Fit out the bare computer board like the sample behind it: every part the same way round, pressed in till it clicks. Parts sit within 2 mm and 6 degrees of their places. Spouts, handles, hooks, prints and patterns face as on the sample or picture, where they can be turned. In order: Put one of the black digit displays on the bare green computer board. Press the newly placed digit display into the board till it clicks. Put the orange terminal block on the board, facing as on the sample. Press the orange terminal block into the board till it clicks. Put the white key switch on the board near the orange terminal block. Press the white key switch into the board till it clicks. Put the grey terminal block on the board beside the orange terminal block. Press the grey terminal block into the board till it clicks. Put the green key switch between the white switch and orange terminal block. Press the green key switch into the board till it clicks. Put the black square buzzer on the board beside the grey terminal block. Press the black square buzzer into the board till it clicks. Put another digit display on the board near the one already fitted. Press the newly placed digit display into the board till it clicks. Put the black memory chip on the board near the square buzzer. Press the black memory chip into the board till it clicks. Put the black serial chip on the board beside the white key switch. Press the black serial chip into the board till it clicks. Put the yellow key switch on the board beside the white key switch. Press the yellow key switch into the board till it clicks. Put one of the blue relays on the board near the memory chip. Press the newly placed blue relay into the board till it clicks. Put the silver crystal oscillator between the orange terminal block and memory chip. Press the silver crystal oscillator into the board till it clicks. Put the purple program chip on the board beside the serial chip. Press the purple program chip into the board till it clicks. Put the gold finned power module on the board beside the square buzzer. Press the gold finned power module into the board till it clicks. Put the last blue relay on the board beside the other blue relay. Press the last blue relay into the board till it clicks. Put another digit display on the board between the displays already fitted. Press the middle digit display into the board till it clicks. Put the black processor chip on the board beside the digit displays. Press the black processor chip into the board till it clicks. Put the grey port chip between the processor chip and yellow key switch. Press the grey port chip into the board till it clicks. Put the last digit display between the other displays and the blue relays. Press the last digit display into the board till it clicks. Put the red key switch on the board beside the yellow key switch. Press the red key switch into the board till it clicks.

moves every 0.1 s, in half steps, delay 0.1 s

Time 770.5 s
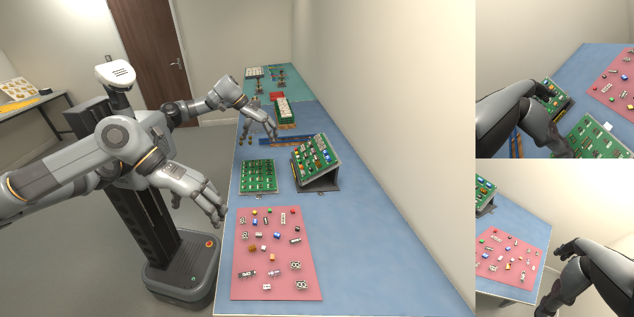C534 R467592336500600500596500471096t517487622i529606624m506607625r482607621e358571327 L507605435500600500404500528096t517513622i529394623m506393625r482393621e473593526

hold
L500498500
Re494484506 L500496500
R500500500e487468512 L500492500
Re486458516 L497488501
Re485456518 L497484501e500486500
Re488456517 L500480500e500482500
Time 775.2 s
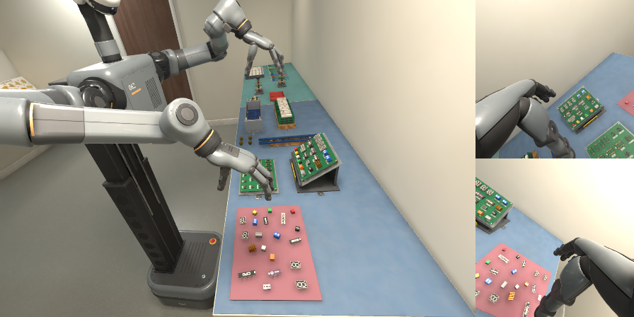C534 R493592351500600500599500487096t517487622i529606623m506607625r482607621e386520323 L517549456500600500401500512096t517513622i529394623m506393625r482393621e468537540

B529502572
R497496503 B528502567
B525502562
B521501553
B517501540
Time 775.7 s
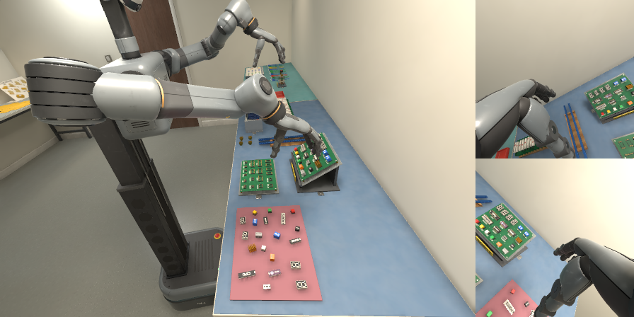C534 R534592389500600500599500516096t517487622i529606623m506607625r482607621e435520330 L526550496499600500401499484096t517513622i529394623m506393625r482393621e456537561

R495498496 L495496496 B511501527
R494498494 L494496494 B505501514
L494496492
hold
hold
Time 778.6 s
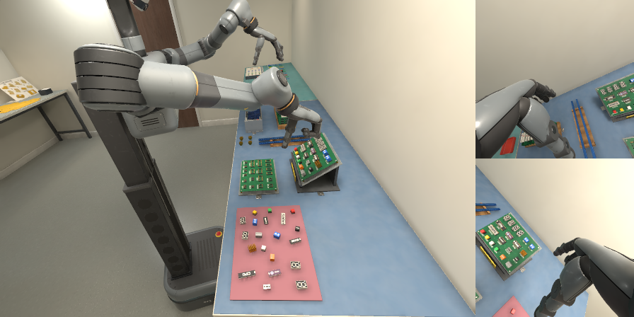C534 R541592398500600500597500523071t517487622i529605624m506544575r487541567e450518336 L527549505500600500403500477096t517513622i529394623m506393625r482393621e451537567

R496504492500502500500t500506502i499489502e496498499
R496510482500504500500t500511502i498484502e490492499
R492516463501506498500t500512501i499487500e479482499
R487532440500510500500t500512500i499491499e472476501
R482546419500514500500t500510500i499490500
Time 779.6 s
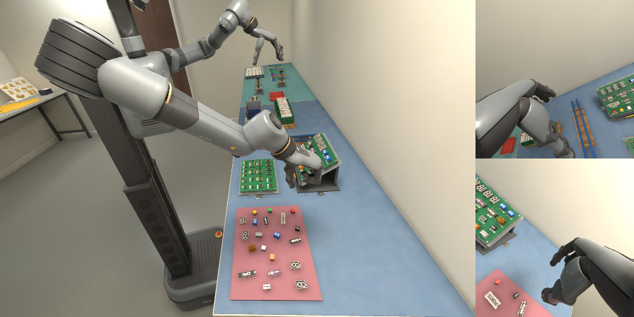C534 R534610366501600500600499504028t517515624i526575625m506544575r487541567e441511337 L527549505500600500403500477096t517513622i529394623m506393625r482393621e451537567

R479570402500516500500t500503499i499491498m500500497r500500497
R481570404500516500500t500502500i500499500m500501500r500499500
R485556427500512500500i500499500m500500501r500500501
R492532461t500506500i500497500m500500499r500500499
R495516483500504500500t500501500i500502500m500500501r500500501
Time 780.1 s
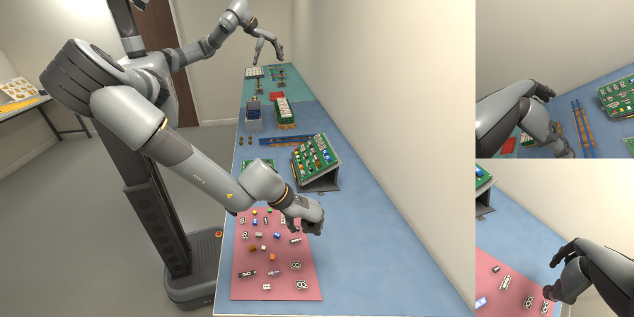C534 R529628343500600500600500492021t517519624i526570625m506544575r487540566e442517334 L527549504500600500403500477096t517513622i529394623m506393625r482393621e451537567

R496510492
R497510490m500500501
R498510489500502500500
R498510487
R498510489501502498500
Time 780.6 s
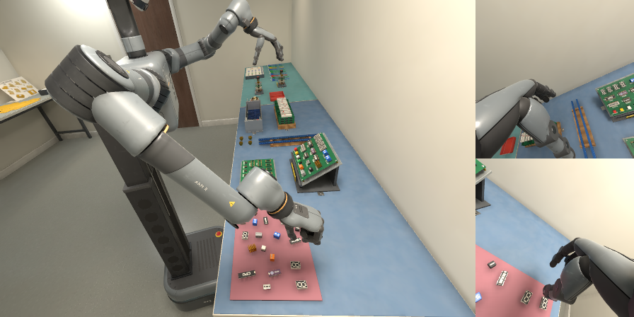C534 R528631340500600500599500490022t517520624i526572625m506544575r487540567e443519334 L527549505500600500403500477096t517513622i529394623m506393625r482393621e451537567

R498512489
R499512491500502500500
R497510490
R498510489500502500500
R498510489
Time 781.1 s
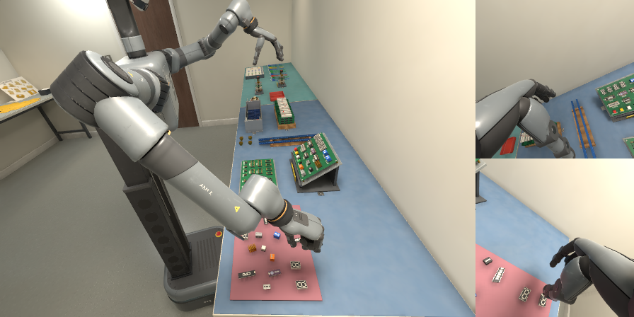C534 R528634337500600500599500488022t517520624i526572625m506544575r487540567e444521333 L527549505500600500403500477096t517513622i529394623m506393625r482393621e451537567

R498512489501502498500
R495514490500502500500
R493522485499504502500
hold
R498506495
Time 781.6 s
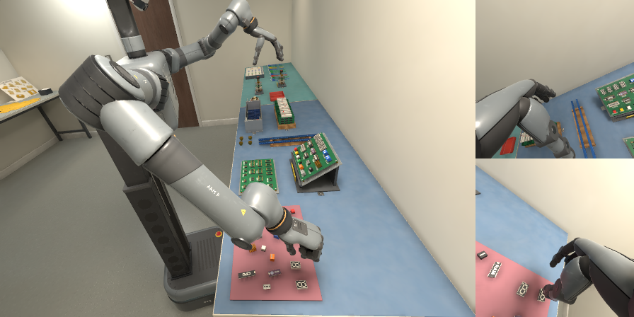C534 R527638333499600499599500485022t517520624i526572625m506544575r487540567e446523333 L527549505500600500403500477096t517513622i529394623m506393625r482393621e451537567

hold
R500500500
hold
hold
hold
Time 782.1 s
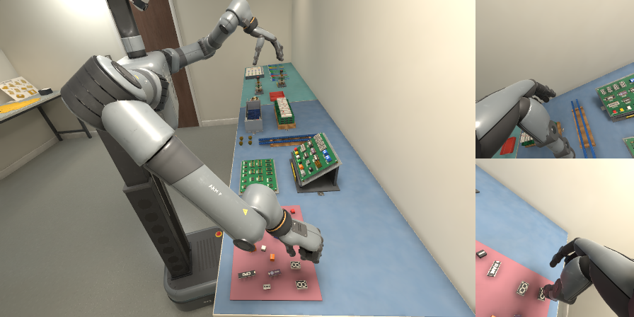C534 R527639333499600499599500485022t517520624i526572625m506544575r487540567e446523333 L527549505500600500403500477096t517513622i529394623m506393625r482393621e451537567

hold
hold
R501498498
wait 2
R500500500500500500500
hold
R503498503500498500500
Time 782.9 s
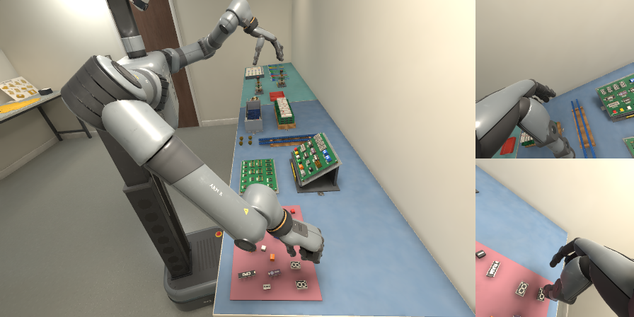C534 R527638333499600499599500485022t517520624i526572625m506544575r487540567e446523333 L527549505500600500403500477096t517513622i529394623m506393625r482393621e451537567

R511496506498496499500
R518494510499494497500
R523494514497494497500
R528494516497492497500
R531492519497490497500
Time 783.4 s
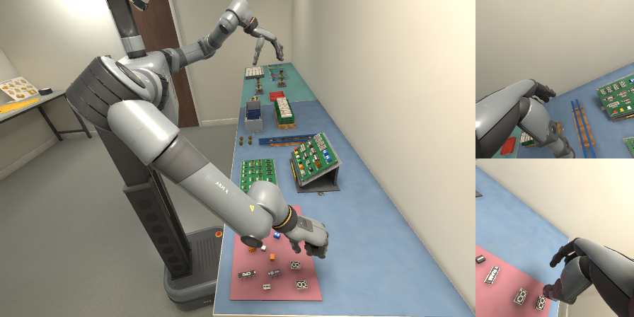C534 R531637335501600497599498489022t517520624i526572625m506544575r487540567e448523333 L527549505500600500403500477096t517513622i529394623m506393625r482393621e451537567

R534492525495490496500e511510498
R538494526496488494500e511518498
R534500525495488496500e513520498
R538496530496488494500e515518501
R536498532498488495500e513520500
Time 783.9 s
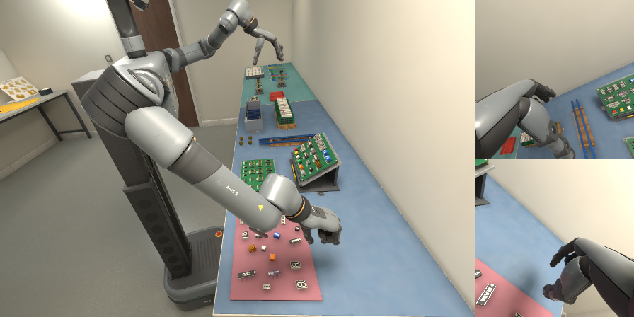C534 R541636342506600494600494500022t517520624i526572625m506544575r487540567e452527334 L527549505500600500403500477096t517513622i529394623m506393625r482393621e451537567

R534500529497490497500e510528497
R528506523497492497500e506532496
R521510520498492499500e503530497
R516510514498492499500e499534496
R509514510500494500500e491532495
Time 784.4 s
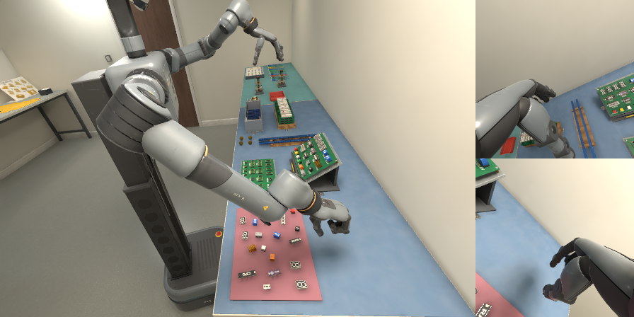C534 R549637348508599493599492509022t517520624i526572625m506544575r487540567e454534333 L527550505500600500403500477096t517513622i529394623m506393625r482393621e451537567

R503516499499496502500e487536493
R496516494501496504500e480534491
R487516483501498504500e476532490
R480520478501500504500e471532492
R475516474502500505500e471524492
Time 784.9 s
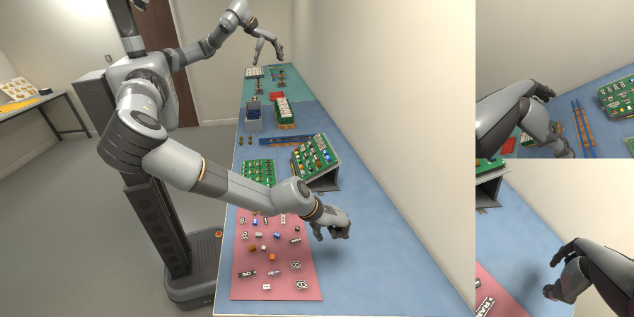C534 R548642347505600495599495512022t517520624i526572625m506544575r487540567e450543331 L527550505500600500403500477096t517513622i529394623m506393625r482393621e451537567

R470514470502498505500e465520492
R466512465502498505500e458520492
R462510463502500505500e460518492
R462506463502500505500e458514494
R462502463503498503500e460510494
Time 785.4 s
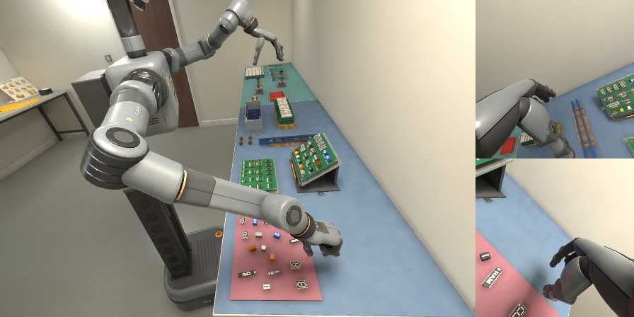C534 R539645337501600498599500512022t517520624i526572625m506544575r487540567e440548329 L527550505500600500403500477096t517513622i529394623m506393625r482393621e451537567

R464498464e463504496
R467494467502498501500e465500496
R468492470e467500497
R471494473e475498498
R476492477500498500500e477496498
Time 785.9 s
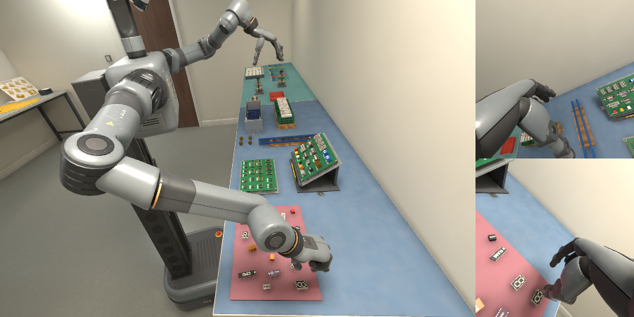C534 R530645329500600500599500513022t517520624i526572625m506544575r487540567e430550328 L527550505500600500403500477096t517513622i529394623m506393625r482393621e451537567

R481492481e479498499
R486492487e485498499
R491494490
R496498494
hold
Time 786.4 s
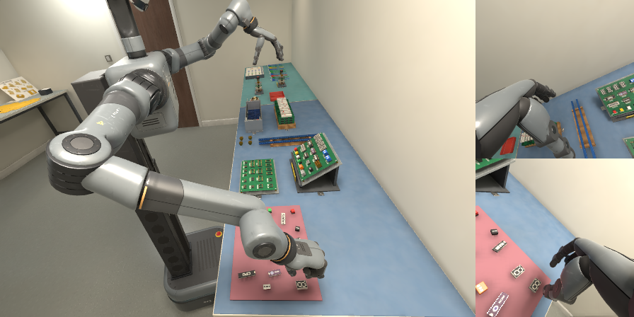C534 R525643324500600500599500514022t517520624i526572625m506544575r487540567e425549328 L527549505500600500403500477096t517513622i529394623m506393625r482393621e452537567

hold
hold
hold
R499500502
hold
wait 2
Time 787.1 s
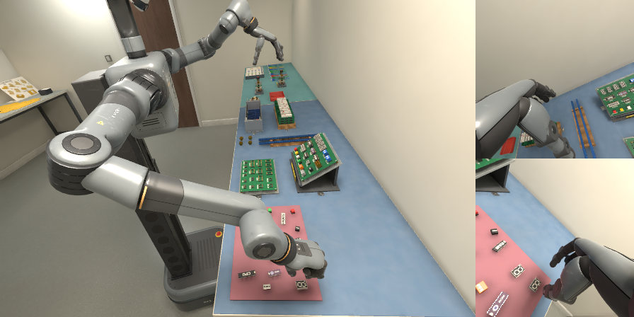C534 R525643324500600500599500514022t517520624i526572625m506544575r487540567e425549328 L527549505500600500403500477096t517513622i529394623m506393625r482393621e452537567

Re489524502
Re472552507
Re466570513
R500500500501498498500e470576519
R500498500e475572523
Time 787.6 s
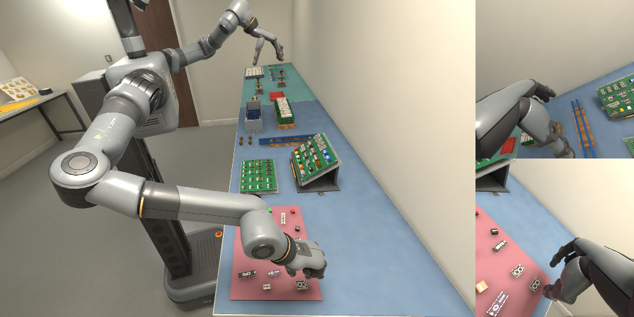C534 R525643324500600500599500514022t517520624i526572625m506544575r487540567e420558329 L527550505500600500403500477096t517513622i529394623m506393625r482393621e451537567

R500498500500500500500e482572528
R500500500e486574533
Re494572536
Re498562535
hold
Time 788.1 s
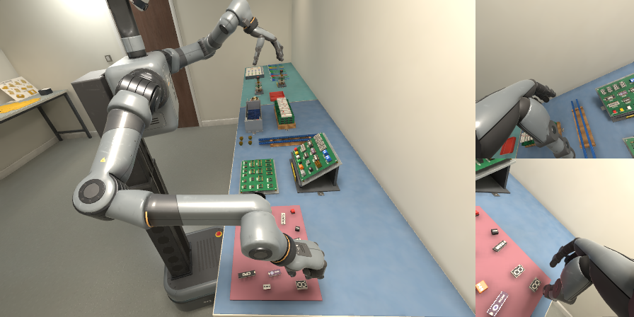C534 R525643324500600500599500515022t517520624i526572625m506544575r487540567e416578337 L527550505500600500403500477096t517513622i529394623m506393625r482393621e451537567

hold
R500504500500506500500
R500512500500514500500
R500524500500524500500
R501536498500532500500
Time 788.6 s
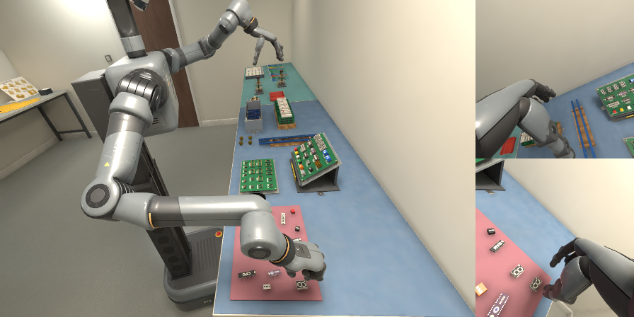C534 R525645324500600500600500507022t517520624i526572625m506544575r487540567e415583340 L527549505500600500403500477096t517513622i529394623m506393625r482393621e451537567

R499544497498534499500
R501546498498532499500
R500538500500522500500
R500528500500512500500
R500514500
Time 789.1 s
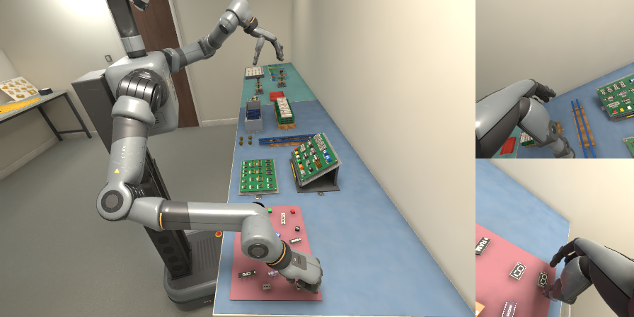C534 R525655323500600500598500481022t517520624i526572625m506544575r487540567e415592348 L527549505500600500403500477096t517513622i529394623m506393625r482393621e451537567

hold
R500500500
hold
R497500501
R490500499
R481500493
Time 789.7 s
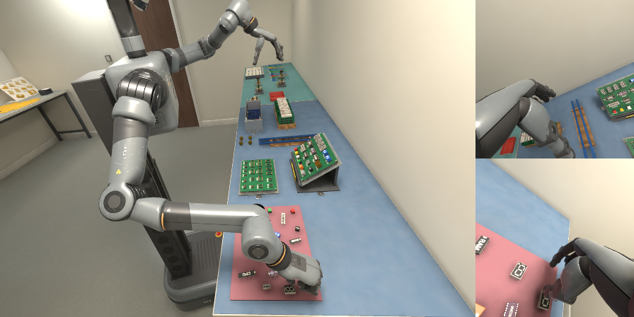C534 R525657324500600500598500480022t517520624i526572625m506544575r487540567e416594349 L527549505500600500403500477096t517513622i529394623m506393625r482393621e451537567

R467500491500502500500
R460500492
R467506493
R480508495
R492506497
